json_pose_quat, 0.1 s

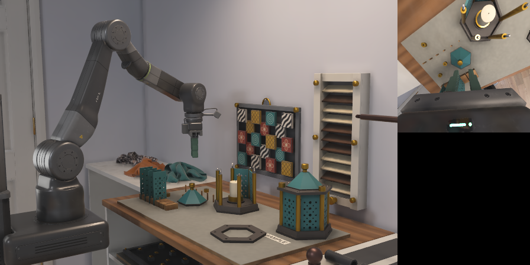R 577 40 1023, 0 0 -100, -41 -91 0, 22. Base. Camera -364 -1486 1325, 53 84 -12, 85 -53 -1
{"arm": {"position": [0.577, 0.040, 1.023], "rotation": [0.000, 0.978, -0.210, 0.001], "gripper": 0.022}, "base": [0.000, 0.000, 0.000]}

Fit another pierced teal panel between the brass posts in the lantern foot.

{"arm": {"position": [0.535, 0.068, 1.017], "rotation": [0.000, 0.992, -0.128, 0.001]}}
